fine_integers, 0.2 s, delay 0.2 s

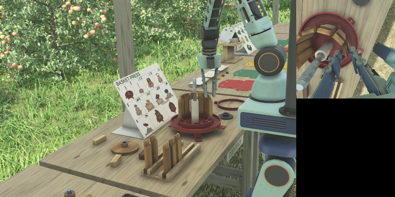R 341 -180 988, 0 0 -100, -86 -50 0, 24. Base. Camera -276 1368 1509, 50 -81 -31, -86 -51 -6
34058,-17996,98768,27238,-15647,-25,2390,0,0,0

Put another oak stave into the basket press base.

31320,-11252,100362,30124,-8734,-107,2391,-3,-11,0
